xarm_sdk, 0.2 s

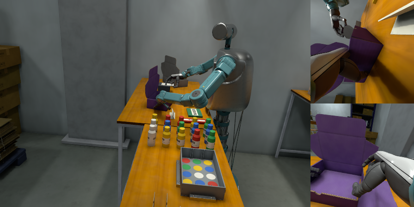R 448 -68 136, 30 54 -78, 95 -25 19, 41, tips 16 9 117, 15 87 122, 6 44 74. L 513 171 21, 54 -23 -81, 4 97 -25, 7, tips 16 -37 123, 20 -57 124, 4 -59 125. Base. Camera 132 1799 658, 21 -91 -34, -97 -25 6
right.set_servo_cartesian([448.0, -67.8, 135.9, 166.4, -36.2, 83.6])
right.set_gripper_position(362)
right.move_thumb(15.8, 9.3, 117.0)
right.move_index(15.4, 86.6, 122.2)
right.move_middle(6.1, 43.8, 74.1)
left.set_servo_cartesian([513.4, 171.3, 21.5, -163.1, 32.4, -173.1])
left.set_gripper_position(59)
left.move_thumb(15.6, -36.5, 123.5)
left.move_index(20.4, -56.9, 124.0)
left.move_middle(3.7, -59.4, 124.7)
base.move(0.0, 0.0, 0.0)

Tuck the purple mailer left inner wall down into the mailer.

right.set_servo_cartesian([449.9, -73.8, 140.9, 164.4, -32.6, 92.7])
right.set_gripper_position(238)
right.move_thumb(16.4, 20.3, 106.4)
right.move_index(15.9, 76.2, 107.6)
right.move_middle(6.1, 43.8, 74.0)
left.set_servo_cartesian([511.6, 167.2, 10.7, -163.2, 33.8, -173.6])
left.set_gripper_position(0)
left.move_thumb(16.0, -43.2, 121.3)
left.move_index(20.5, -54.4, 123.4)
left.move_middle(3.9, -57.1, 123.8)
